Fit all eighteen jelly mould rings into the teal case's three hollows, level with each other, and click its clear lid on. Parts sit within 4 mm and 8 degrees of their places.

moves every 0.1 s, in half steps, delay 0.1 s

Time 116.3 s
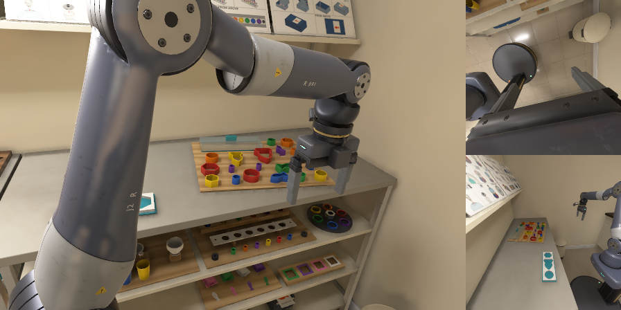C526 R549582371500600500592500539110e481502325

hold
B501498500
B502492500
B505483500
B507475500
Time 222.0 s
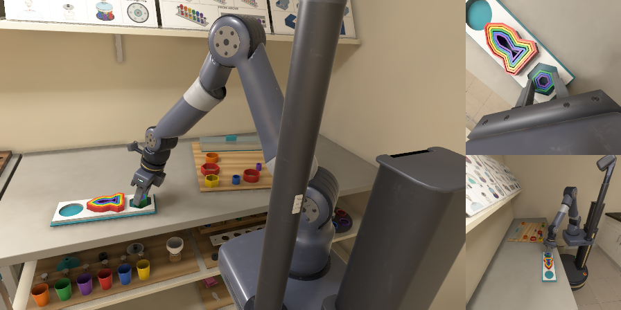C526 R438635435467594508522500597037e505512406

hold
hold
R503496500
R503484500
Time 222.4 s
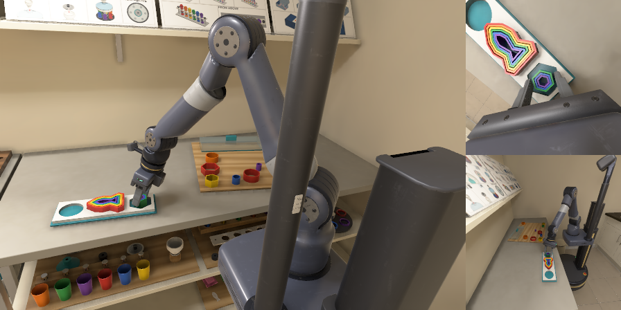C526 R438634435467594508522500597046e504512406

R504472501
R509464504
R520464513500502497500
R542478527496508492500
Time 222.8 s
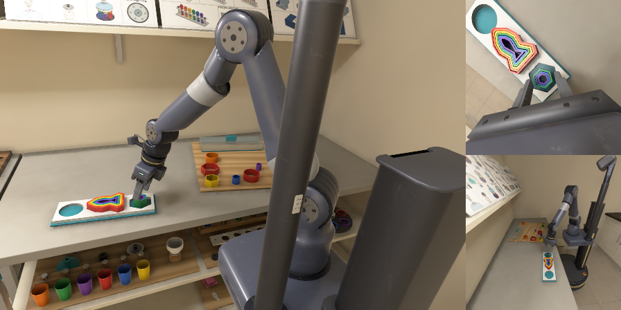C526 R440629436467594508522499597046e508510405

R566492542493512490513
R588498559492514487500
R601498566492516484500
R605500567492518481500
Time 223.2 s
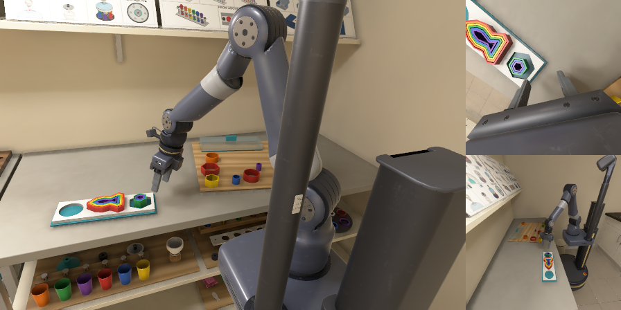C526 R455627446476597506531502595059e515507407

R607500571493518480500
R607500571493518480500
R604502568494518481500
R596502562495516484500
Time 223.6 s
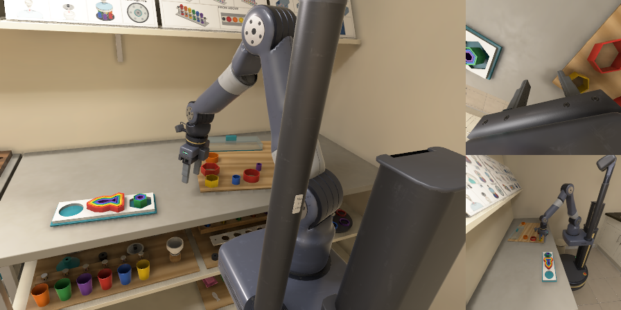C526 R477627461490599502544502590059e521507414

R579504552496512485500
R552510534498508489500
R530512520500506493500
R514510508
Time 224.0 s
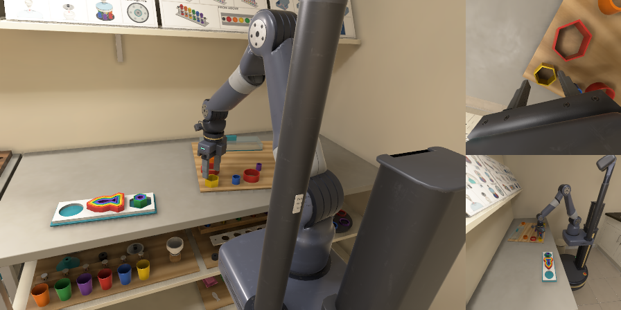C526 R492628470499600500552501586059e525508420

R504508501
hold
hold
hold
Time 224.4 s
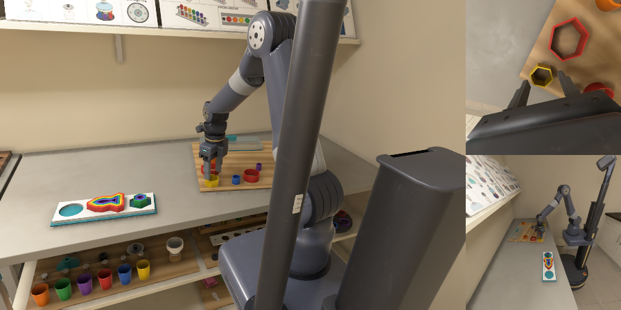C526 R493630471500600500552500585059e524509422

hold
R500508497
R495516496500500500493
R497522498
R500524500
R501520498
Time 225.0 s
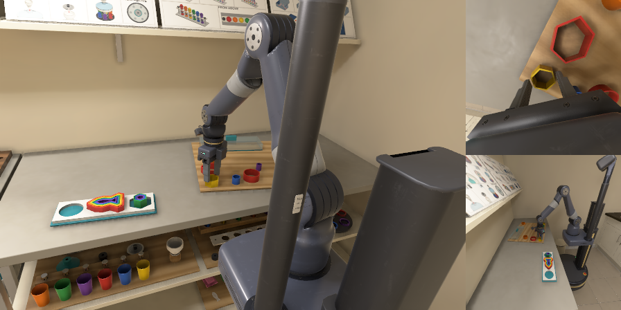C526 R492633471500600500552500585052e523510423

R501510498500500500485
hold
R503500500
hold
